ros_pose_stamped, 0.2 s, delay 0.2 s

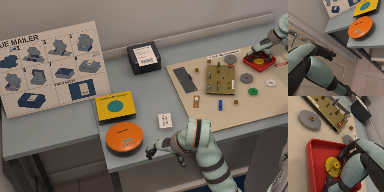R 267 -609 13, 0 5 -100, 95 30 1, 28, tips 13 11 91, 13 66 92, 5 37 53. L 391 102 194, 0 0 -100, -100 0 0, 81, tips 13 10 103, 18 -89 104, 3 -89 105. Base. Camera 83 775 1222, 33 -62 -71, -92 -39 -8
right_pose: {position: {x: 0.2666, y: -0.6094, z: 0.0134}, orientation: {x: -0.592, y: -0.806, z: -0.018, w: 0.015}}
right_gripper: {position: 0.0282}
right_thumb: {thumb_x: 0.0128, thumb_y: 0.0107, thumb_z: 0.0913}
right_index: {index_x: 0.0130, index_y: 0.0660, index_z: 0.0920}
right_middle: {middle_x: 0.0052, middle_y: 0.0370, middle_z: 0.0534}
left_pose: {position: {x: 0.3912, y: 0.1022, z: 0.1937}, orientation: {x: -0.707, y: 0.707, z: 0.001, w: 0.000}}
left_gripper: {position: 0.0806}
left_thumb: {thumb_x: 0.0128, thumb_y: 0.0103, thumb_z: 0.1033}
left_index: {index_x: 0.0178, index_y: -0.0890, index_z: 0.1043}
left_middle: {middle_x: 0.0034, middle_y: -0.0895, middle_z: 0.1053}
base: {forward: 0.0000, left: 0.0000, turn_left: 0.000}

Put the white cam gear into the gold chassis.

right_pose: {position: {x: 0.2672, y: -0.6092, z: 0.0157}, orientation: {x: -0.592, y: -0.806, z: -0.018, w: 0.015}}
right_gripper: {position: 0.0326}
right_thumb: {thumb_x: 0.0125, thumb_y: 0.0076, thumb_z: 0.0912}
right_index: {index_x: 0.0127, index_y: 0.0699, index_z: 0.0912}
right_middle: {middle_x: 0.0052, middle_y: 0.0368, middle_z: 0.0621}
left_pose: {position: {x: 0.3910, y: 0.1023, z: 0.1938}, orientation: {x: -0.707, y: 0.707, z: 0.001, w: 0.000}}
base: {forward: 0.0000, left: -0.0001, turn_left: 0.000}
